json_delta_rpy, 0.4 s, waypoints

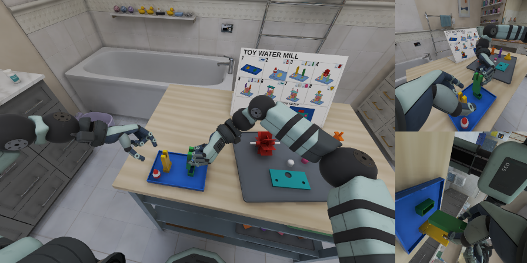R 412 97 103, -3 87 -50, -100 -3 1, 18, tips 13 18 104, 12 58 106, 6 38 53, -9 36 47. L 365 211 169, -20 -67 -71, -96 29 0, 26, tips 13 -12 105, 13 -66 105, 5 -36 62, -9 -34 55. Base. Head 12 48. Camera 131 18 549, 65 14 -75, 21 -98 0

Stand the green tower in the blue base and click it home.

{"right": {"position": {"x": -3.0, "y": -2.7, "z": -4.6}, "rotation": {"roll": -5.1, "pitch": 0.0, "yaw": 0.5}, "grip": 0.03, "thumb": {"thumb_x": 0.1, "thumb_y": 7.2, "thumb_z": -1.1}, "index": {"index_x": 0.9, "index_y": -7.2, "index_z": -1.3}, "middle": {"middle_x": 0.0, "middle_y": -0.3, "middle_z": -0.4}, "ring": {"ring_x": 0.0, "ring_y": -0.9, "ring_z": 1.0}}, "left": {"position": {"x": 0.4, "y": -0.7, "z": 0.1}, "rotation": {"roll": 0.1, "pitch": -0.4, "yaw": 0.1}, "thumb": {"thumb_x": -0.1, "thumb_y": 0.1, "thumb_z": 0.0}, "index": {"index_x": -0.4, "index_y": 0.3, "index_z": 0.0}, "middle": {"middle_x": 0.0, "middle_y": -0.3, "middle_z": -0.6}, "ring": {"ring_x": 0.0, "ring_y": 0.0, "ring_z": 0.1}}}
